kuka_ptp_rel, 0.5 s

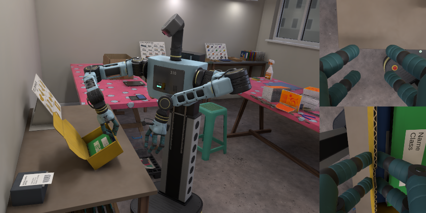R joints 76 48 -88 103 101 -84 87, 398 -144 131, -31 22 -92, 76 -53 -38, 0, tips 18 -6 130, 19 7 131, -19 7 131, -19 -6 131. L joints 115 46 -126 122 -95 54 -51, 442 135 160, 21 -15 -97, -57 -82 0, 30, tips 19 23 131, 19 -23 131, -19 -24 131, -19 23 131. Torso joints 694. Base. Camera 1297 702 729, -80 -50 -34, -55 83 6

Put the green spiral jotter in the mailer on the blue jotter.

R: PTP_REL {A1 -0.69, A2 -3.40, A3 3.18, A4 -14.88, A5 11.27, A6 -8.81, A7 -9.83}
L: GRIP(30.1)
